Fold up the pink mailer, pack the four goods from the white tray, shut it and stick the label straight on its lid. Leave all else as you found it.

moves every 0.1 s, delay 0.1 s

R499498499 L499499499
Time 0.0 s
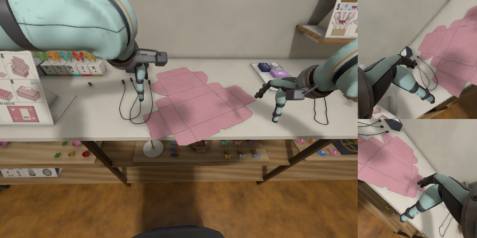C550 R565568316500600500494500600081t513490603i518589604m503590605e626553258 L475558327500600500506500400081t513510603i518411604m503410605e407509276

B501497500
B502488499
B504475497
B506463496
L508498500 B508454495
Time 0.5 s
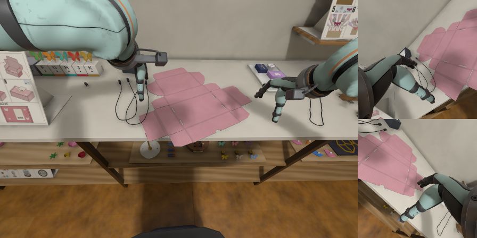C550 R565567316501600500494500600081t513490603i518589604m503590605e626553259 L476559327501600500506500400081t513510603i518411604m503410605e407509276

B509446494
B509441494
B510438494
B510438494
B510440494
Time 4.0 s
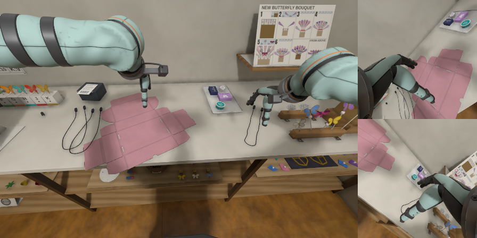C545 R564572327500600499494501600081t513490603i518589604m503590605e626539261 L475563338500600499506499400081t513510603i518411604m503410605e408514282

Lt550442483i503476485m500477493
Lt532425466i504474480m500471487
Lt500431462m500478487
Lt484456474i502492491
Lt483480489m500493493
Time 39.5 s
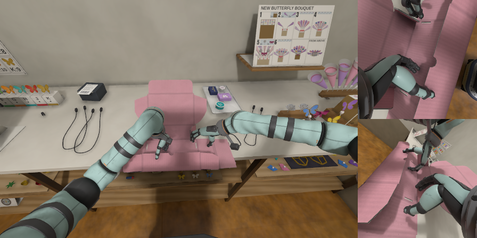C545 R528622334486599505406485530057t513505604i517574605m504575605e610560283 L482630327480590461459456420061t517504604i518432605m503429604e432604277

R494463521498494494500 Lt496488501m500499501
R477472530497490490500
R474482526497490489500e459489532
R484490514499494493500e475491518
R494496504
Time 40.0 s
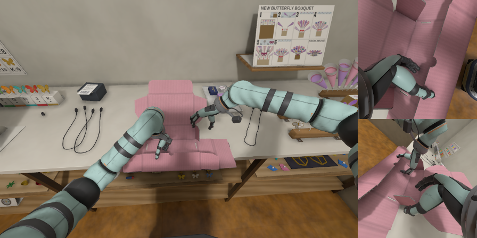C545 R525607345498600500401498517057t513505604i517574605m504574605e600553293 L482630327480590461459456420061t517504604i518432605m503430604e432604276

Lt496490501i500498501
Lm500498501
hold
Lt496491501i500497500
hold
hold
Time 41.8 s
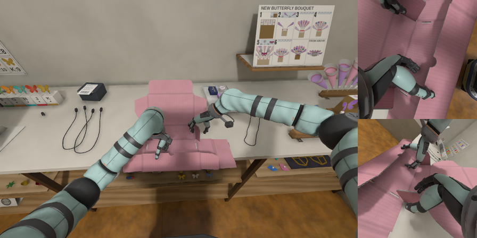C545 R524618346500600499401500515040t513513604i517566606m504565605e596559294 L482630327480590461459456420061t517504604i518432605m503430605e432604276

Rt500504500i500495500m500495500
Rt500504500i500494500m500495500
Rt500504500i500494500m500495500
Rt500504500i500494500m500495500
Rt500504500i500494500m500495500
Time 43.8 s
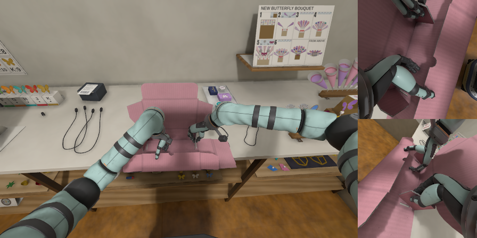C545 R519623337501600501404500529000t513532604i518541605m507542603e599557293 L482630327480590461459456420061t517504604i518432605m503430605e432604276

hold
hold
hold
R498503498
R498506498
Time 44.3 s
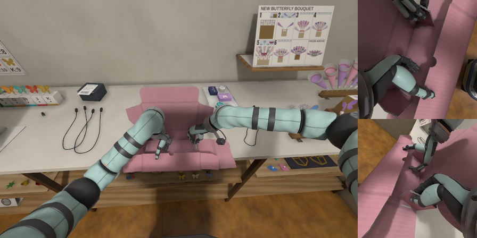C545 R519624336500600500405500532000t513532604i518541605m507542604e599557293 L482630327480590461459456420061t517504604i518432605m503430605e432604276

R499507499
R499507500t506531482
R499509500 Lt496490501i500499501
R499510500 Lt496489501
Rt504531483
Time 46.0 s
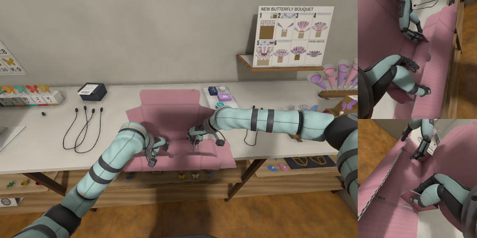C545 R519626336500600500405500532000t513532604i518541605m507541603e599558294 L482622320495600493442491419056t513495605i518426605m503426605e422613263

hold
R501509499 L500499500t498499499
L501495493506503496500
L503490484513508490500
L503488478518512485500
L500489475519515481500t500499500
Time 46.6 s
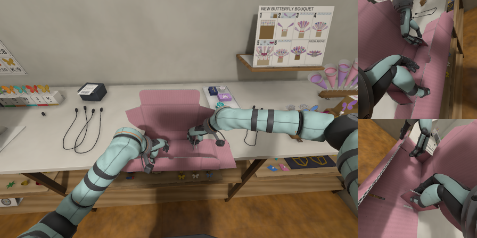C545 R518626336500600500405500532000t513532604i518540605m507541603e599558293 L482621317500600499438499421056t511495604i518426605m503426605e419615258

L488492473515516485500t501500501
L474495472508517492500t502501501
R500508500 L460500472501516499500e453483469
L450505473496514504500e451475472
L446512478495511507500e456473472
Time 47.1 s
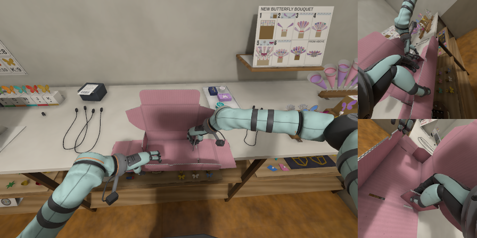C545 R518626336500600500405500532000t513532604i518541605m507541603e599558294 L473617302525595518421531447057t512495605i518426605m503426605e400616236

L444520486495508507500e466476471
L447529492495505507500e478482472
L453531493496504506500m500504500e487488476
L467525495497502505500m502508500
L484514498m503512500
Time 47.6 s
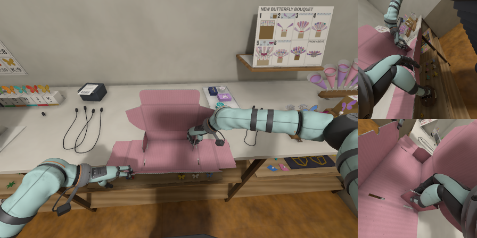C545 R518626336500600500405500532000t513532604i518541605m507542604e599558294 L445628295517598509412519458062t513495605i521424605m500418605e384605221

L494506501498500502500i495504501m505513500
R502509501 Lm505515500
Li494506500m506516499
Li493507500m506518499
Lm506518499
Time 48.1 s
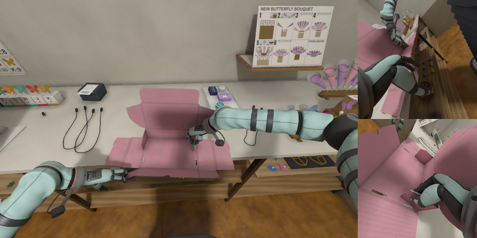C545 R518626336500600500405500532000t513532604i518541605m507542604e599558294 L441631294515599508411517458062t513495605i522423606m499419605e383604219

Li492507500m506515499
hold
Li494507499m504505500
Li495508499m503501501
L498494502m503499502
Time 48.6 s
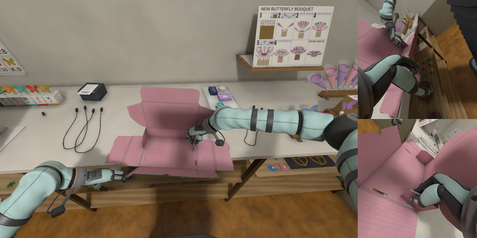C545 R518626336500600500405500532000t513532604i518541605m507542604e599558294 L441631294515599507411516458053t513495605i518424605m504435603e383604219

L498485503m502496502
L501479506i495508500m502494502
L504476508m502492502
L511474509500499499500i497503500m502491501
L517474508501498497500i497501500m502491501e500497517
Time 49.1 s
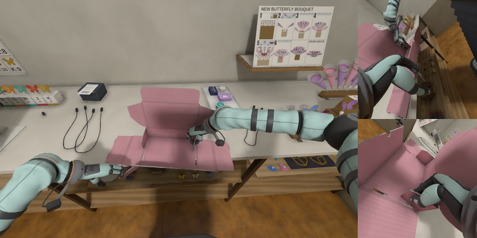C545 R519626336500600500405500532000t513532604i518540605m507541603e599558294 L442624296514599507411516458051t513495605i515430605m505434605e380600224

L526477507502497495500m501489500e507506516
L534480506503496492500i498500500m502488500e513513515
L526487504503497494500i499499500m500492500e511511509
L512494502501499497500i502496500m499501500
L504498501
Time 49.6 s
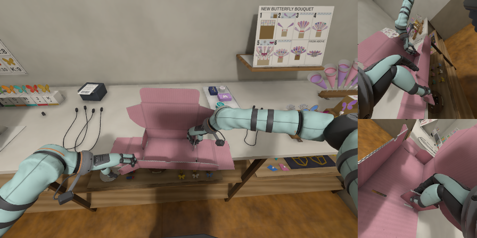C545 R518626336500600500405500532000t513532604i518540605m507541604e599558294 L455613299522597511415525454057t513495605i514430605m505422606e383602232

Li502497500
Li503498500
Lm499501499
hold
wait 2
L500499502
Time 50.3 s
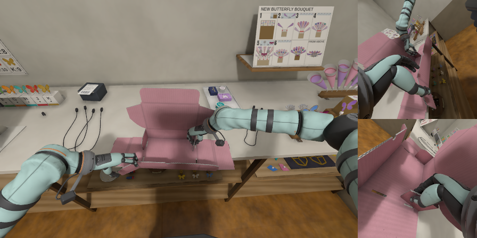C545 R518626336500600500405500532000t513532604i518540605m507541603e599558294 L456613299523597511415526454057t513495605i518426605m503426605e384603233

hold
hold
hold
L491507491499503503500
L481514483498507506500
L478517481498508507500
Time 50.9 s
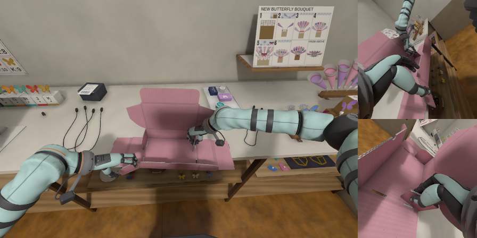C545 R518626336500600500405500532000t513532604i518540605m507541603e599558294 L454614298522597510414524455057t513495605i518426605m503426605e383602231

L480519484498507506500e494495481
L487522492498504503500e502503485
L493525499e507509489
L496527502e509512491
L497525503500500501500e510511493
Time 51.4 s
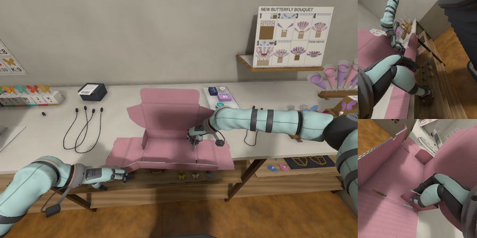C545 R518626336500600500405500532000t513532604i518540605m507541603e599559294 L444626292515599506408517463057t513495605i518426605m503426605e381602222

L498515502e507507496
L500506501
hold
hold
hold
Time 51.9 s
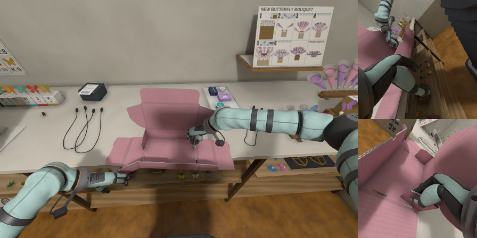C545 R518626336500600500405500532000t513532604i518540605m507541603e599559294 L443634293515599506408516464057t513495605i518426605m503426605e384605219

L493497512
L486495526500499500500
L489493539500495499500
L497490547501489498500
L517489546502485498500e517511532
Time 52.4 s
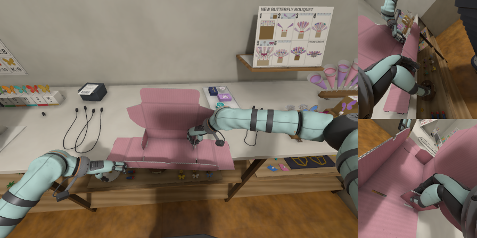C545 R518626336500600500405500532000t513532604i518540605m507541603e599559294 L439632305516599507411517459057t513495605i518426605m503426605e384604227

L537490537502482498500e527519528
L552492515501477499500m500500501e532525514
L558493493501473500500e539530498
L553498473500471502500e546534484
L544501464498473503500e549532477
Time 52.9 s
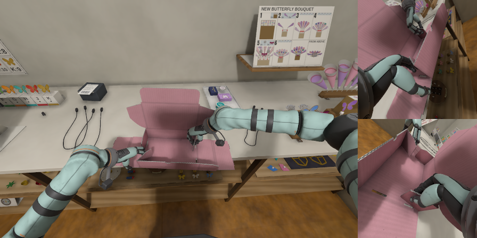C545 R518626336500600500405500532000t513532604i518540605m507541603e599558294 L461628314512598514434519427057t513495605i518426605m503426606e398614238

L526500475498484501500
L510497492500494500500m500500499
L504494506501500499500
L505489514502502499500
L506487518503502498500i500501500
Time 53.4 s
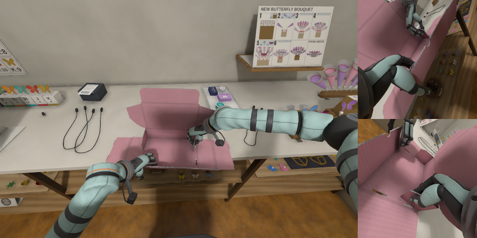C545 R518626336500600500405500532000t513532604i518540605m507542604e599559294 L470628307508599515450517415057t513495605i518425605m503426605e412622233

L506486519504501498500
L506486519504501498500i500501500
L506487517503502498500
L503492510502501499500
L501496504
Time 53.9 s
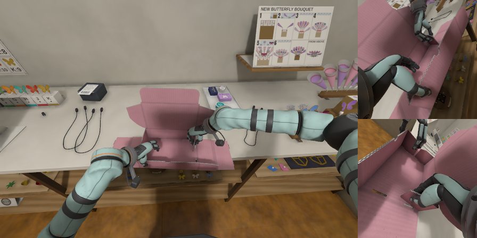C545 R518626336500600500405500532000t513532604i518540605m507541604e599558294 L474621317513597520448524418058t513497605i518426605m503426605e413621242

hold
hold
Lt499498499
hold
hold
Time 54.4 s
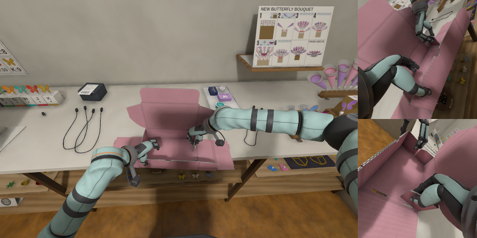C545 R518626336500600500405500532000t513532604i518540605m507542604e599558294 L474620317513597521448525418058t513497604i518426605m503426605e414620243

L490483499498501501500t499497500
L478469499497503502500
L460477505494505504500
L445492512492506506500t500500501e463475509
L442500519491505506500e468476507
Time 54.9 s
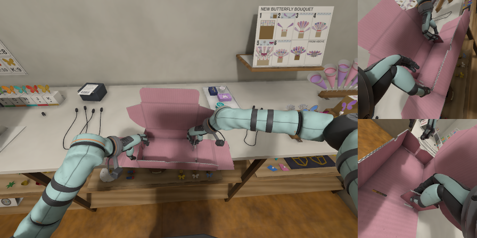C545 R518626336500600500405500532000t513532604i518540605m507542604e599558294 L461612319509599514443517420055t512494604i518426605m503426605e405615248

L448505525490503506500t501501500e476477512
L461511539490499507500e493480525
L475518552491495507500e509484536
L483522555491494507500t500501500e519485540
L488524550491494507500
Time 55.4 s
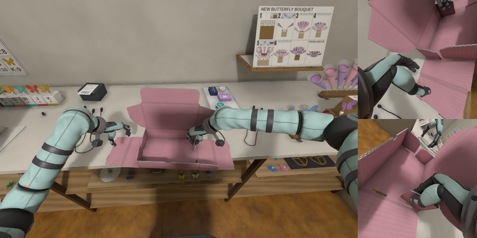C545 R518626336500600500405500532000t513532604i518540605m507541604e599558294 L439619338498600496442495418056t513495604i518426605m503426605e398603259

L502527532494496506500
L515529514496499505500
L516525504
L510518500
L505510496
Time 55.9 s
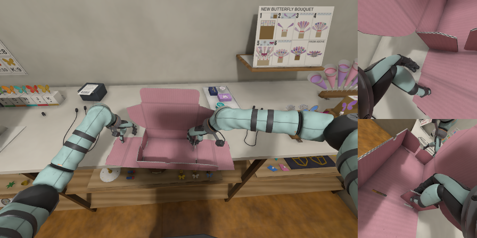C545 R518626336500600500405500532000t513532604i518540605m507542604e599558294 L441633350491599486446483417057t513496604i518427605m503426605e408600271

L503506492
L503506491499499501500i501499501
L502506490498497501500i502500501m500500501
L501506488498496501500
L501506486498496501500
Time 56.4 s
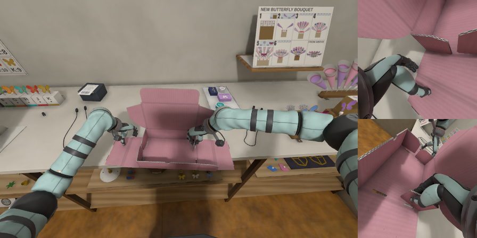C545 R518626336500600500405500532000t513532604i518540605m507542604e599559294 L442633347492599488450485415059t513496604i516422605m503426605e407603268

L502506485497496501500i503506501
L502506485497496501500i503507501
L502506486497497501500i503508501m501501500
L501505489497498501500i503509501
L499500494i503510500
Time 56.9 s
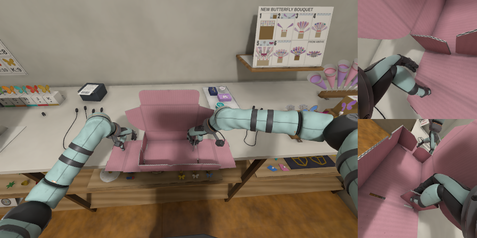C545 R518626336500600500405500532000t513532604i518540605m507542604e599559294 L442633340493599487456485411060t513496604i517421605m503426605e405606263

L495492499498500501500i503511500
L485481498502500499500i501509500
L478475496506501497500i499502500e485498489
L483482496505501498500i498496500
L493492499502500499500i498494500
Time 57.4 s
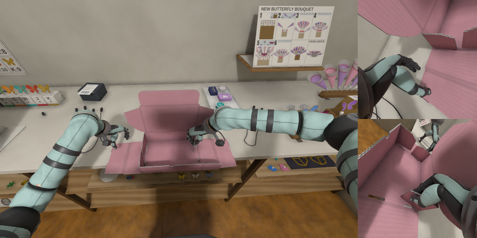C545 R518626336500600500405500532000t513532604i518540605m507542604e599558294 L436625338495600492456491411054t513496604i519431605m504426605e400605260

hold
hold
hold
L492496478507510494500
L483491455515520488500
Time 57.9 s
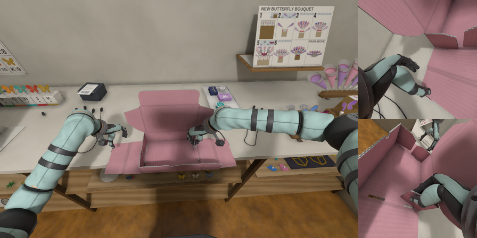C545 R518626336500600500405500532000t513532604i518540605m507542604e599558293 L434624337497600494454494411057t513496604i518426605m504426605e399604258

L479489447518524486500e480514431
R501508499 L478493449517525486500e491512436
L475507459515525485500e499510449
L470522469513525483500e504507466
R502509500 L466531474511525481500e503504485
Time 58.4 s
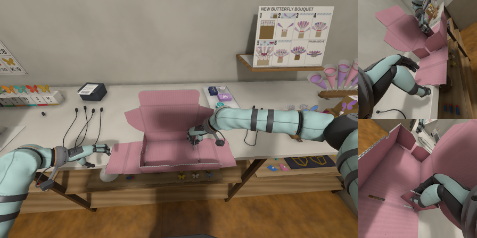C545 R518626336500600500405500532000t512532604i518540605m507542604e599558294 L422623313528594519424534444057t513496604i518426605m504426605e391611227

L467536478511523481500e502501502
L478547488511514481500
L493553498508506482500
L501536500504502489500
L502512500
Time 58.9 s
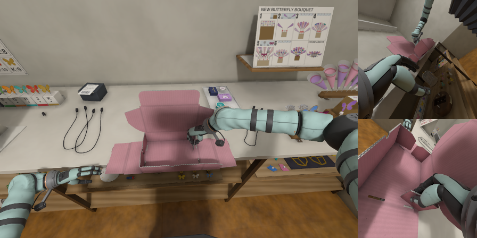C545 R518626336500600500405500532000t512532604i518540605m507541604e599559294 L412646306564574524431568474057t513496604i518426605m504426605e396615228

R503508499 L501501500500500500500
hold
hold
L519499502
L536498504500500499500
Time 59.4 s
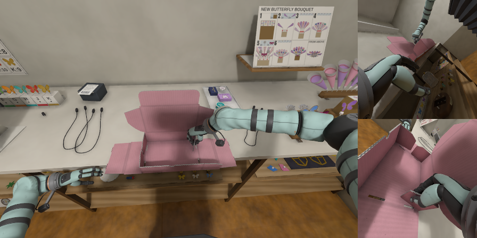C545 R518626336500600500405500532000t512532604i518540605m507542604e599558294 L413647306564573524432569475057t513496604i518426605m504426605e397615229

L538489505502500496500
L533479505502500494500
L529472505502500493500m500499500
L527468505503501492500
L525466506503502492500m499498500
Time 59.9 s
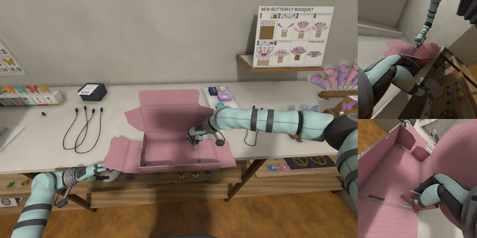C545 R518626336500600500405500532000t512532604i518540605m507542604e599558294 L432638309571566526438575477057t513496604i518426605m504427605e405620226

L525465507503503493500
L526467511502502494500
L528471514501502496500m500498500e512504515
L529474518501501498500
L529476521
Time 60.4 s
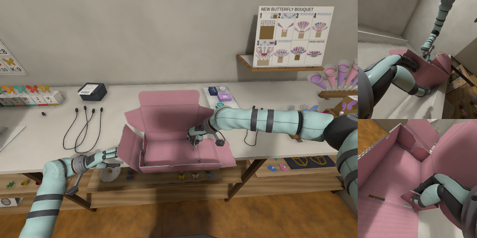C545 R519626336500600500405500532000t512532604i518540605m507542604e599558294 L446620314578557525445582482056t513496604i518428605m503425605e409622230

L528483526501504499500i500498500m500499500
L529490532500507500500i500496500
L532497532498506507500i500494500m500493500
L534501527496503516500i500494500m500491501
L529503520495501522500i500493500m500489501
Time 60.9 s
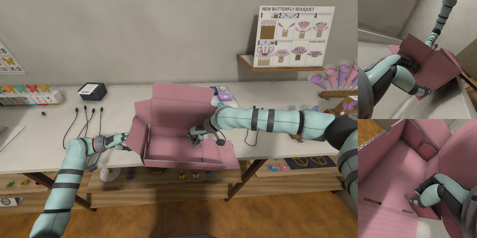C545 R520626337501600500405501533000t512528605i517538604m506538602e600558293 L459615327579559519443581486052t513496604i518430605m504433605e414619247

L523505514494501526500i500493499m500489500
Rt501538481i498484491 L518506508494500528500m500490499
R495507496 L516506504494500528500i501490500m500491499e494484521
R495508496 L515508502494501528500i501489500m500490499
L514510501494501527500m500489499
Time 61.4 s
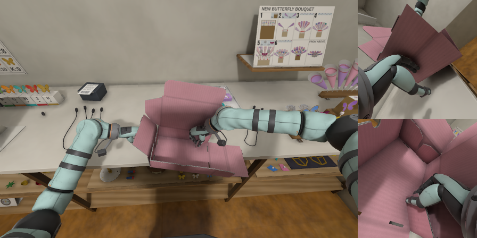C545 R520626337501600500405501533000t520523605i517532601m504534600e600558293 L467619333544589510413545479054t513496604i517429605m503428606e411611258

L510506500496500519500i501488499m500489498
L508501499m501487498
R494505496 Li501489498
R494506496 Li501489498m501488499
Lm501488499
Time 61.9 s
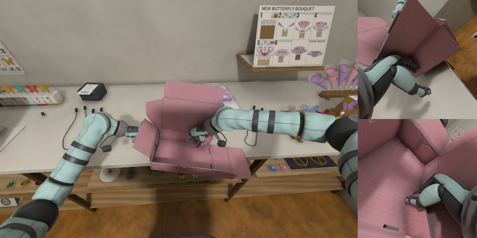C545 R520627336501600500405501532000t522523605i516529600m504534600e600559292 L467622333526596506406526477055t513496604i518427606m503428605e409607263

Lm501487499
R495507497 Li501489499
hold
Li501488498m501487498
hold
Lm501487498
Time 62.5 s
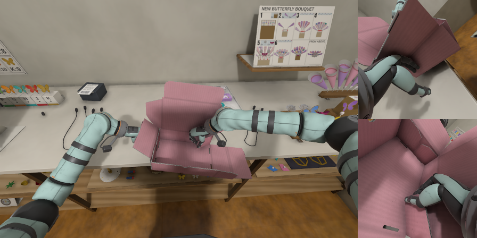C545 R520628336501600500405501532000t523523605i516529600m504534600e600559292 L467622333525597506406526477056t513496604i518427605m503427605e409607263

Lm501486498
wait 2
L505500499m502486498
L501502498i501488499
R495506496 L499503498
L497503498m501487499
